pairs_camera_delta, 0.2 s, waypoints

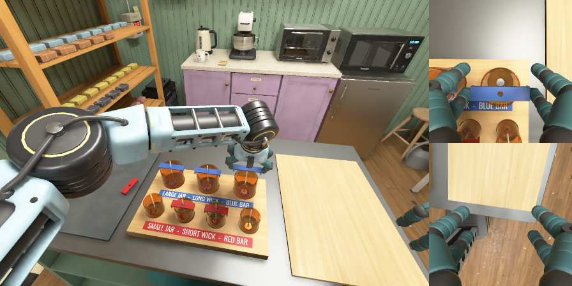R 370 146 320, 0 64 77, 100 0 0, 76, tips 19 -46 131, 19 46 131, -19 46 131, -19 -47 131. L 100 58 583, 7 44 90, 99 11 -13, 74, tips 19 45 131, 19 -45 131, -19 -47 131, -19 47 131. Base. Camera 546, 0 -78 -62

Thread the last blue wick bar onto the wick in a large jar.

R: position x=+0 y=+0 z=+0 grip=+1 thumb thumb_x=+0 thumb_y=+0 thumb_z=+0 index index_x=+0 index_y=+1 index_z=+0 middle middle_x=+0 middle_y=+1 middle_z=+0 | L: position x=+0 y=+5 z=+4 grip=+1 thumb thumb_x=+0 thumb_y=+0 thumb_z=+0 index index_x=+0 index_y=+0 index_z=+0 middle middle_x=+0 middle_y=+15 middle_z=-1 ring ring_x=+0 ring_y=-15 ring_z=-1 | base forward=+0 left=+0 turn_left=+0.0
